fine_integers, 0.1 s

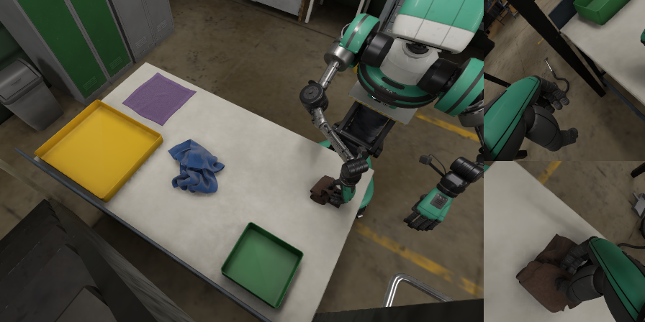R 507 37 49, 6 -54 -84, -11 84 -54, 9, tips 16 38 123, 21 61 125, 4 62 125, -13 60 122, -29 62 110. L 480 295 150, -2 -1 -100, -100 0 2, 41, tips 15 -19 124, 21 -75 125, 4 -74 125, -13 -75 122, -28 -77 109. Base. Camera 1090 26 1044, -40 -30 -86, -62 79 1
50736,3670,4878,-1836,29853,-8748,878,1579,3771,12321,2055,6091,12488,426,6208,12501,-1270,6034,12236,-2858,6204,11007,48028,29549,14993,22044,-22116,-107,4057,1462,-1895,12410,2121,-7454,12512,412,-7449,12518,-1252,-7478,12180,-2773,-7681,10897,0,0,0

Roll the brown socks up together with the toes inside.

50778,3530,5109,-1852,30027,-8235,4305,1479,1571,12421,2055,7691,12488,426,7608,12501,-1266,7623,12194,-2958,7604,11007,48028,29539,14979,22043,-22115,-108,4025,1476,-1921,12423,2124,-7426,12509,415,-7467,12523,-1253,-7509,12179,-2764,-7688,10894,-7,-15,0
